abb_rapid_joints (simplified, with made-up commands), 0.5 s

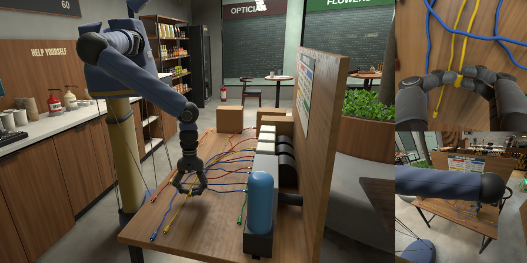R joints 72 88 -108 89 -54 -4 91, 453 -854 35, -1 -7 -100, 100 0 -1, 6, tips 0 -20 159, 15 9 160, -15 9 160. Torso joints 915. Base. Camera 543 -1743 637, -5 94 -34, 100 4 -5
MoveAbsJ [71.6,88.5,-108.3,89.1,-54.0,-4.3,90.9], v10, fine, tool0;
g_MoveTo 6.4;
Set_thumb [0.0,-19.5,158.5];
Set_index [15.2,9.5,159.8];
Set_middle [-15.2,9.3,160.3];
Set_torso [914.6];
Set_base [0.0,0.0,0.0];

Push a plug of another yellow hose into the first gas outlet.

MoveAbsJ [72.4,89.3,-107.2,89.9,-55.8,-4.6,90.3], v10, fine, tool0;
g_MoveTo 0.0;
Set_thumb [0.0,1.6,145.5];
Set_index [15.2,-7.0,149.8];
Set_middle [-15.2,-8.7,149.3];
Set_base [0.1,-0.1,0.0];
